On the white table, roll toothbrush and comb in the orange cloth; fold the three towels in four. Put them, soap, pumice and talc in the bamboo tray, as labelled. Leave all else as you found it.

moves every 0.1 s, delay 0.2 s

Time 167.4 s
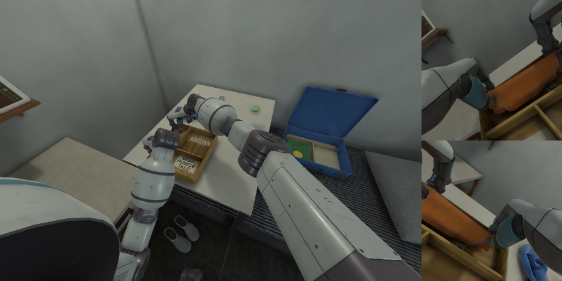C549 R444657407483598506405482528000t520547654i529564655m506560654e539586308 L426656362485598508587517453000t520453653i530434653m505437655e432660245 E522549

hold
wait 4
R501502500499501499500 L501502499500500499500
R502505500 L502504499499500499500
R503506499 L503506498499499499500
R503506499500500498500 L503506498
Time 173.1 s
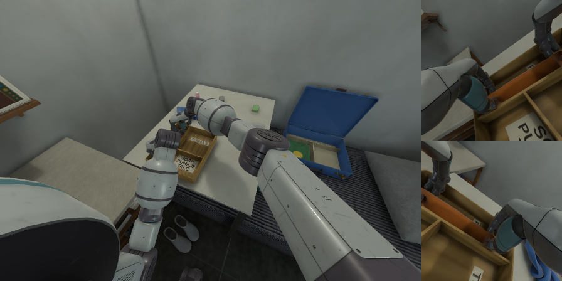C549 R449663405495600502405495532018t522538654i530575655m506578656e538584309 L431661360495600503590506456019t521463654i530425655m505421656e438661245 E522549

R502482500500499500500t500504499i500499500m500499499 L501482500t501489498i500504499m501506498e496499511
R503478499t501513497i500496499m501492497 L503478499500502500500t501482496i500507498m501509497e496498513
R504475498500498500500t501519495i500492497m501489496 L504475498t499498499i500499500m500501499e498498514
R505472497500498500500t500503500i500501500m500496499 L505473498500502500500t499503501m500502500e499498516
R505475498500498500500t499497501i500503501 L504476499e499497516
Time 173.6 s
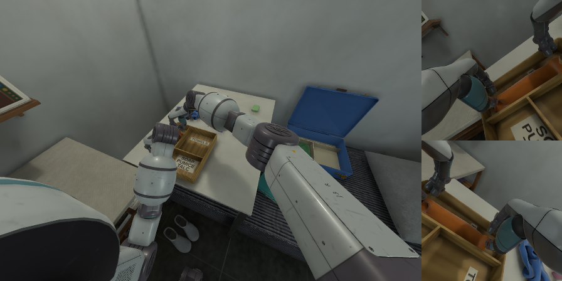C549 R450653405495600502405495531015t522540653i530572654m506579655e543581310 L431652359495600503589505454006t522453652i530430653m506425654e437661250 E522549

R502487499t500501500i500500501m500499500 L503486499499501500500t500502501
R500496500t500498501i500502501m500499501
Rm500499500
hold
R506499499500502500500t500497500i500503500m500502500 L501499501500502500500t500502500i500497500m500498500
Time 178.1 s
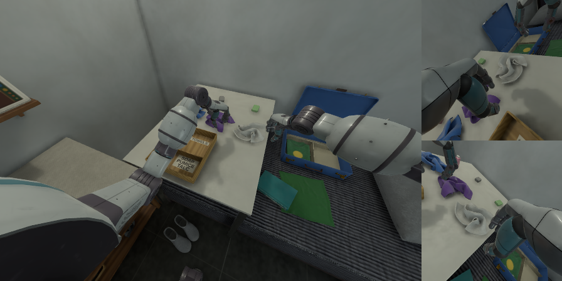C549 R582640379500600509496491600045t521526653i530590655m506591654e649566254 L514640405507600505421508439045t521475653i530410654m506409654e434639305 E522549

hold
L509506501503504495500t500498500
L517513502505509491500t500494500i500504500m500504500
L520518503506511489500t500494500i500507500m500507500
L520517504506511489500t500495500i500509500m500510500
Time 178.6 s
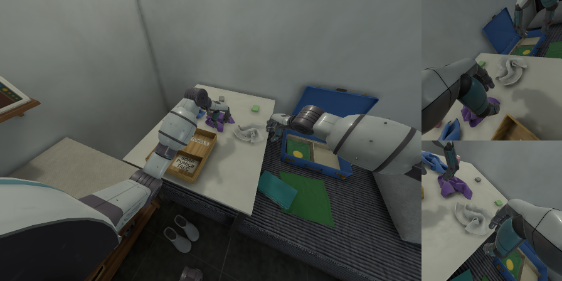C549 R582640379500600509496491600045t521526653i530590655m506591654e649565254 L518642406513599508418516445042t521473653i530410654m506410654e434640303 E522549

L521518503506511489500t500496500i500504500m500504500
L520517503505511489500t500496500i500504500m500504500
L518516503505509491500t500498499i500502500m500501500
L515515503504507492500t501489497i500508498m500504499
L513515502503506494500t500499500i500501500m500501500
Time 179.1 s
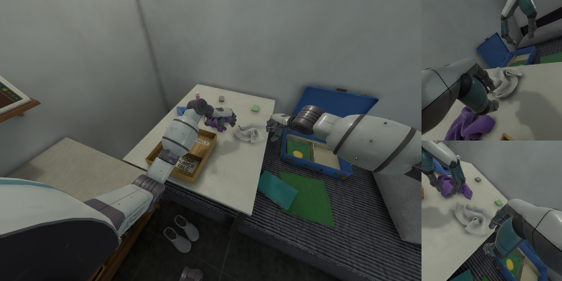C549 R582640379500600509496491600045t521526653i530590655m506591654e648565254 L528650408532594512414534462027t521466653i530419654m506418654e437642300 E522549

L511514503502504496500t500495499i500503499m500502499
L509513502501502498500t499505502i500497501m500499501
L506512502501501499500t500503501
L505511501
L505512501t500501500
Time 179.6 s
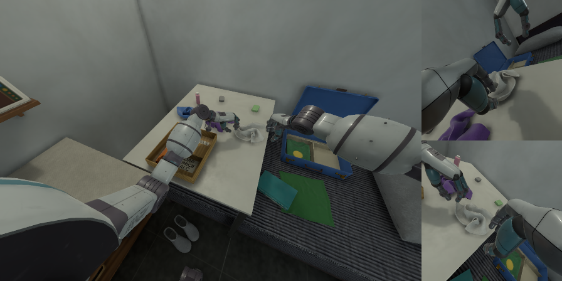C549 R582640379500600509496491600045t521526653i530590655m506591654e648565254 L535658409540591514414542471023t521464653i530421654m506420654e441643300 E522549

L506512501
L506512502
L505511502
L504511501
L502507501
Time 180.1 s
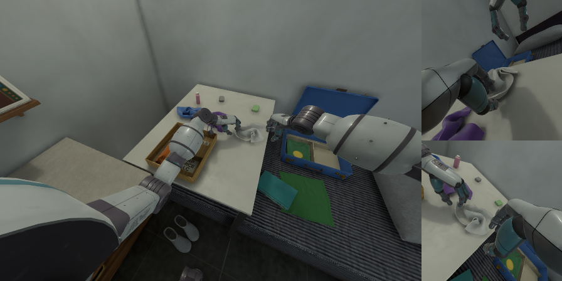C549 R582640379500600509496491600045t521526653i530590655m506591654e648565254 L538664410540590514414543471024t521465653i530420654m506419655e443643300 E522549

L501503500
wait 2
R500500500 Lt500498500i500501500m500502500
Lt500495500i500504500m500505500
Lm500505500
Lt500496500i500504500m500506500
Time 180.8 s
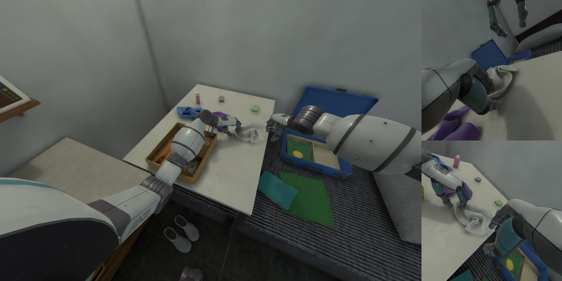C549 R582640379500600509496491600045t521526653i530590655m506591654e648565254 L538666410540591514414543471022t522464653i530421654m506420655e444643299 E522549

Lt500496500i500504500m500506500
Lt500496500i500504500m500506500
Lt500496500i500505500m500506500
Lt500496500i500505500m500506500
Lt500496500i500505500m500506500
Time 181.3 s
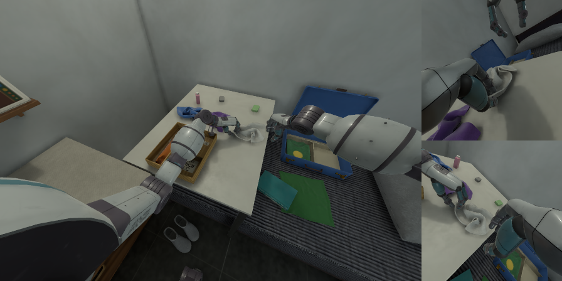C549 R582640379500600509496491600045t521526653i530590655m506591654e648565254 L538666410540591514414543471008t522457653i530427655m506430655e444643299 E522549

Lt500496500i500505500m500506499
Lt500495500i500506500m500506499
Lt500493499i500507499
Lt500496499i500507499m500501499
Lt501484495i500511496m500506497
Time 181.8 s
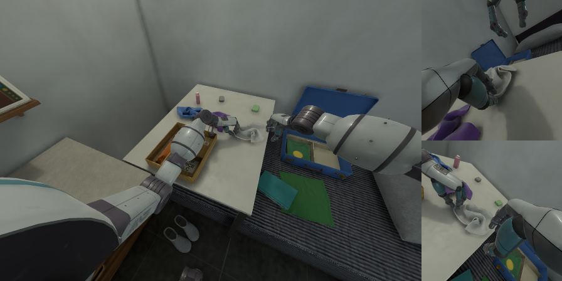C549 R582640379500600509496491600045t521526653i530590655m506591654e648565254 L538666410540591514414543471001t522455654i530432656m506436655e444643299 E522549

Lt502473490i499517492m501509495
Lt503465486i498522490m501512494
hold
Li497521491
hold
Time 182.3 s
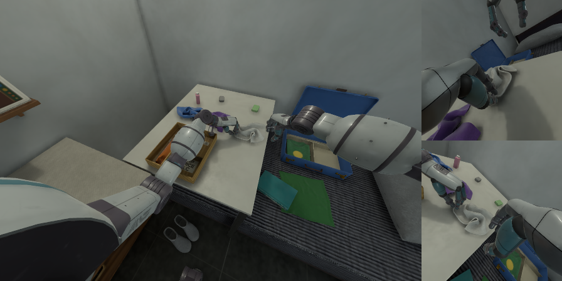C549 R582640379500600509496491600045t521526653i530590655m506591654e648565254 L538666410540591514414543471000t519451653i534439654m505438655e444643299 E522549

Li494514493
hold
hold
Li498516492
hold
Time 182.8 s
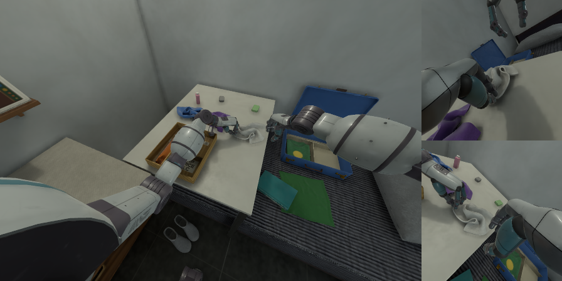C549 R582640379500600509496491600045t521526653i530590655m506591654e648565254 L538666410540591514414542471000t518451653i530440654m505438655e444643299 E522549

L500499500
L497496501499498502500e501500499
L493492501498497504500
L491489501498496504500
L490490502498495505500
L489491502498495505500
L489491502498495505500
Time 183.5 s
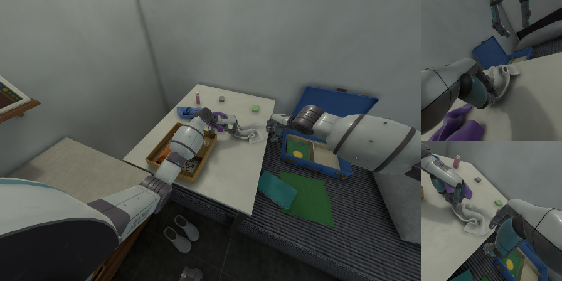C549 R582640379500600509496491600045t521526653i530590655m506591654e648565254 L535663411535593513414538466000t518451653i531440654m505438655e443643300 E522549

L489493501498494505500
L489493501498494505500
L488494502498494505500
L488493502498494504500
L488493502498494504500
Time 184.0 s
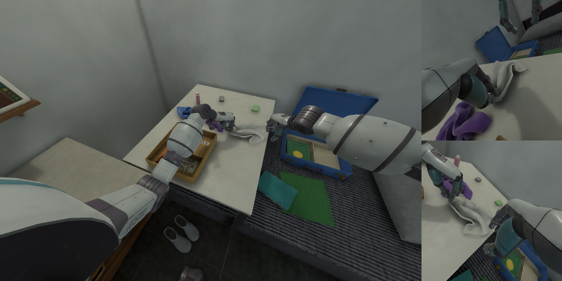C549 R582640379500600509496491600045t521526653i530590655m506591654e648565254 L529659412525596513415528456000t518451653i531440654m505438655e440642301 E522549

L489494502498494505500
L493496501498496503500
hold
L500500500
hold
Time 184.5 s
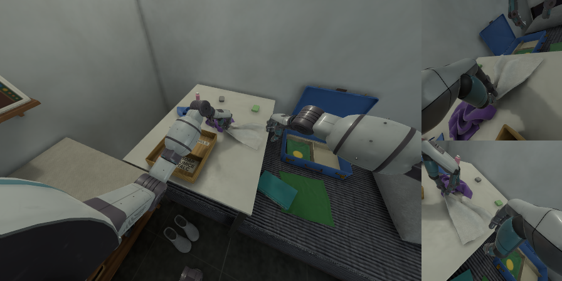C549 R582640379500600509496491600045t521526653i530590655m506591654e649565254 L524656412518598512418522447000t518451653i531440654m505438655e439642301 E522549

hold
hold
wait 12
R506500493500500507500 L503487496500499500500
R512499486500501514500 L507473493501497499500
R517498481500501518500 L510466491502497499500
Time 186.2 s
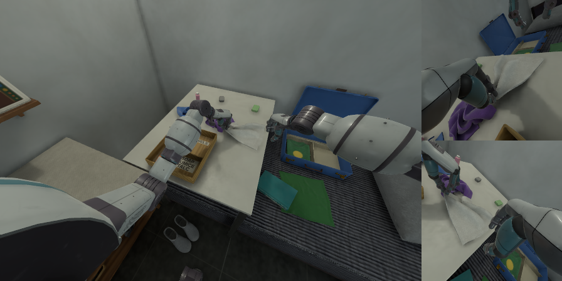C549 R582640379499600509496491600045t521526653i530590655m506591654e649565254 L524656412518598511418521447000t518451653i531440654m505438655e439642301 E522549

R516499480500501518500 L510467489501497499500
R515499482500502518500 L509468491501497499500e509500502
R514500483500502518500 L508468492501497498500
R513500485500501518500 L507467491501497498500
R512500485500502518500 L507466490501497498500
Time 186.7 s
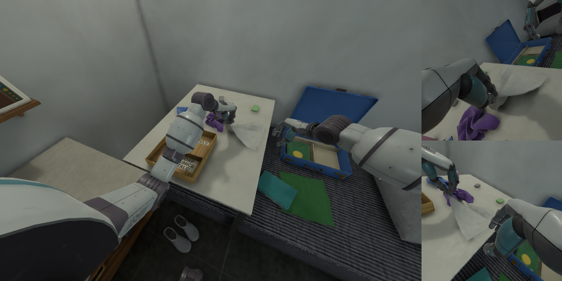C549 R588639369469595509501491600045t521526653i530590655m506591654e655566239 L528639408520597515421525443000t518451653i531440654m505438655e441642302 E522549

R510501486500502517500e506503478 L506465489501497498500
R508501487500503516500e504505480 L505465488502496498500
R505500489500503515500e502510481 L503464487502496498500
R503501490500503515500e501515482 L502464486502496498500
R503502490500503514500e500518482 L501464487502496497500
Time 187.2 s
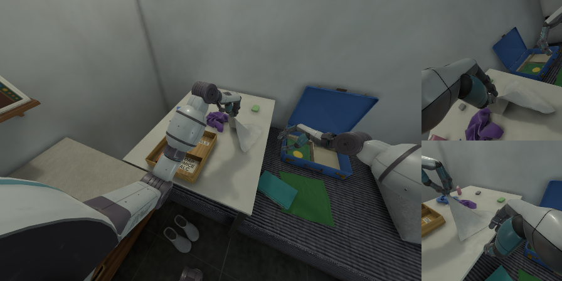C549 R592638362440580511508493599045t521526653i530590655m506591654e659569225 L532618401523595520427530439000t518451653i531440653m505438655e445641303 E522549

R503502491500503514500e498519482 L502463487502496497500
R502500491501503514500e497520482 L502462486503496497500
R502502490500503515500e496522482 L502463486503496498500
R502504490500503515500 L501465486502496498500e495491514
R502501491500503514500 L502462487502496497500e490487518
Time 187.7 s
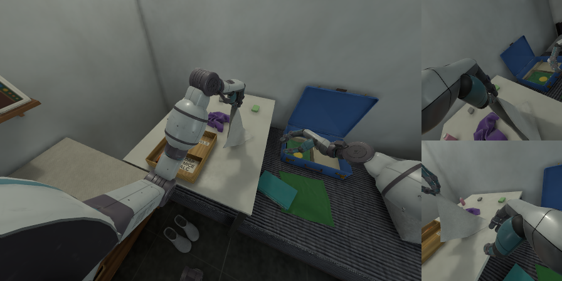C549 R593638358425564515515495599045t521526653i530590655m506591654e659577217 L533601395526593525433536436000t518451653i531440653m505438655e448640305 E522549

R501502491500503514500 L501463486502497497500
R501502491500503513500 L501466486502497497500
R501502494500502509500 L501478491
hold
L500500501500500500500
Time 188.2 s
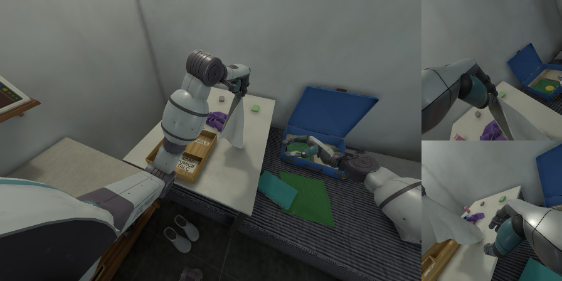C549 R594638353412544519521500598045t521526653i530590655m506591654e656588209 L533582388529591531439542433000t518451653i531440653m505438655e448635311 E522549

hold
hold
hold
hold
hold
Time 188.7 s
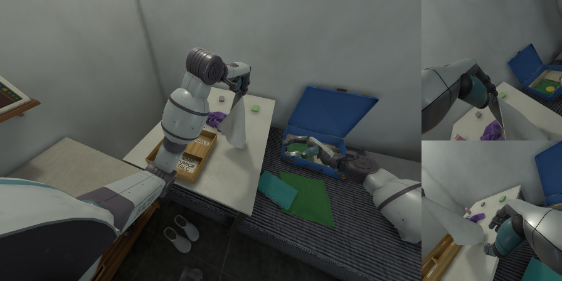C549 R593638353412543519521500598045t521526653i530590655m506591654e656590208 L533581387529591531439542433000t518451653i531440653m505438655e449634312 E522549

hold
hold
hold
hold
hold
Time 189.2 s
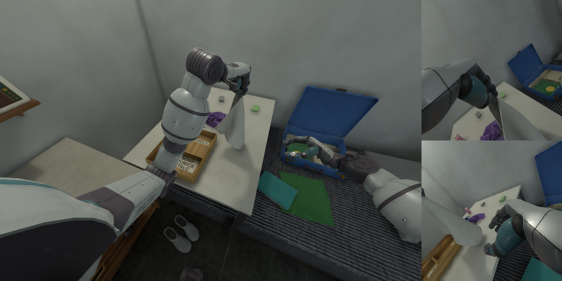C549 R593638353412543519521500598045t521526653i530590655m506591654e656590208 L533581387529591531439542433000t518451653i531440653m505438655e449634312 E522549

hold
hold
hold
hold
hold
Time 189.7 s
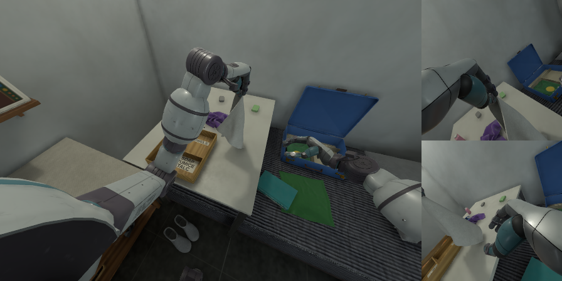C549 R593638353412543519521500598045t521526653i530590655m506591654e655590208 L533581388529591531439542433000t518451653i531440653m505438655e449634312 E522549

hold
hold
hold
hold
hold
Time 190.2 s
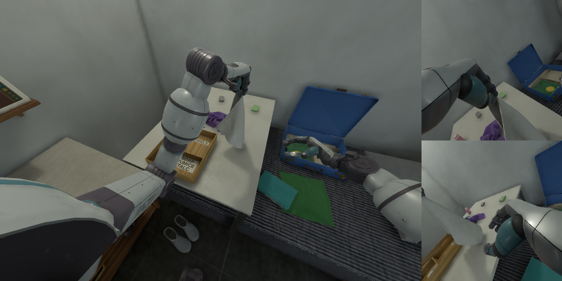C549 R593638353412543519521500598045t521526653i530590655m506591654e655590208 L533581388529591531439542433000t518451653i531440653m505438655e449634312 E522549

hold
hold
hold
hold
hold
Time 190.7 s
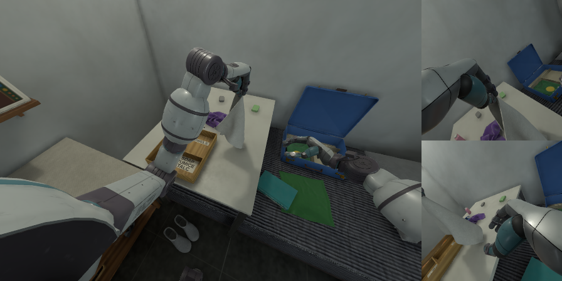C549 R593638353412543519521500598045t521526653i530590655m506591654e655590208 L533581388529591531439542433000t518451653i531440653m505438655e449634312 E522549

hold
hold
hold
hold
hold
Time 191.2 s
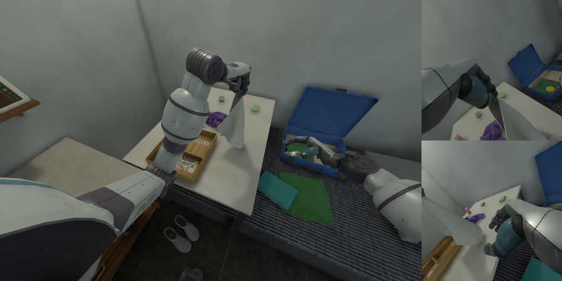C549 R593638353412543519521500598045t521526653i530590655m506591654e655590208 L533581388529591531439542433000t518451653i531440653m505438655e449634312 E522549

hold
hold
hold
hold
hold
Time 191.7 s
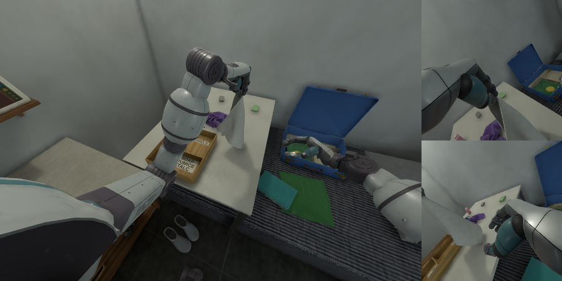C549 R593638353412543519521500598045t521526653i530590655m506591654e655590208 L533581388529591531439542433000t518451653i531440653m505438655e449634312 E522549

hold
hold
hold
hold
hold
hold
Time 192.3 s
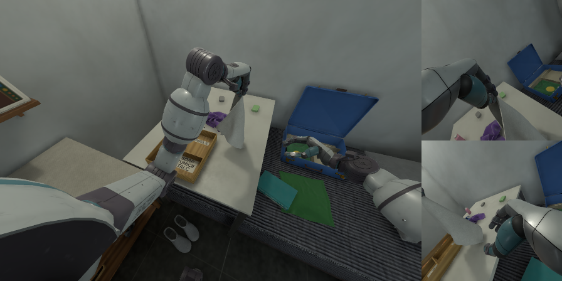C549 R593638353412543519521500598045t521526653i530590655m506591654e655590208 L533581388529591531439542433000t518451653i531440653m505438655e449634312 E522549

hold
hold
hold
hold
hold
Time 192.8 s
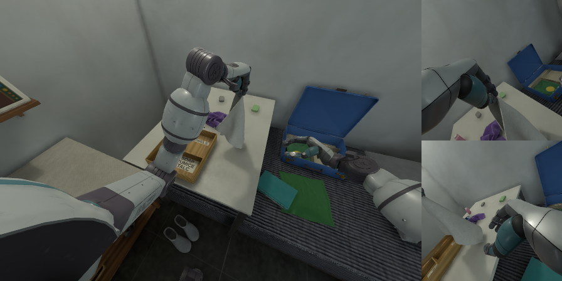C549 R593638353412543519521500598045t521526653i530590655m506591654e655590208 L533581388529591531439542433000t518451653i531440653m505438655e449634312 E522549

R495498496500507500500 L507499502500493500500
R490496493500514500500 L513498504499487500500e511495505
R491496492500514500500 L513497502499487500500e506492509
R493496494501510500500 L509497501500490500500e502492509
R492498496501508500500 L507500503500492501500e505496505
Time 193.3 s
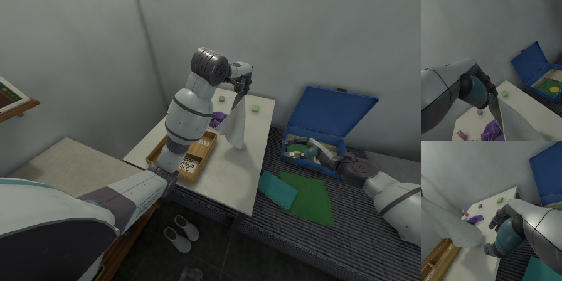C549 R591637351415543530533500594045t521526653i530590655m506591654e658583204 L537581389525591533447542426000t518451653i531440653m505438655e452632314 E522549

R493497496500508500500 L508499504500493501500e510496504
R493496496500509500500 L510499503499492500500e510494505
R493497494500510500500 L510499502499490500500e506492508
R492497493500511500500 L511498502499489500500e504489512
R490497492500513500500 L512498503499488500500e505485515
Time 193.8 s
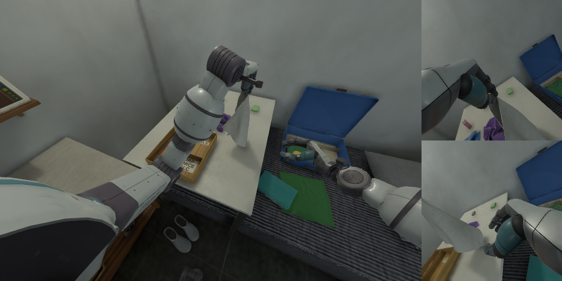C549 R588635350420542543547500588045t521526653i530590655m506591654e662571207 L540580390520591535457540419000t518451653i531440653m505438655e455630316 E522549

R488496492499515500500 L514498504499486501500e508482517
R486495492499517500500 L516497505499484501500e517482514
R486496492499517499500 L517497505499484501500e520482513
R485496492500517500500 L517498505499484500500e518480515
R484495493500517500500 L516498505499484500500e520480514
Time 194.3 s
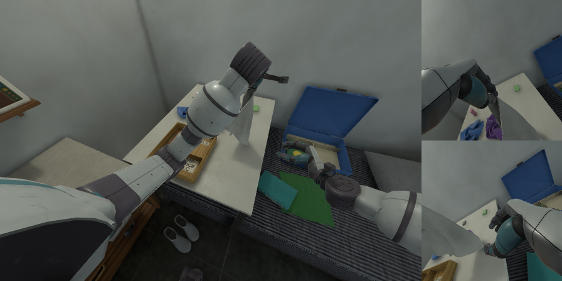C549 R583633346436542564570500571045t521526653i530590655m506591654e663563214 L548579392510592537480538410000t518451653i531440653m505438655e462621325 E522549

R484496493500517500500 L516498506499484501500
R484495493500517500500 L516497505499485501500
R484495493500517500500 L516497505499485501500
R484494494501517500500 L517497505499484501500
R484495494501517500500 L516497505499484500500
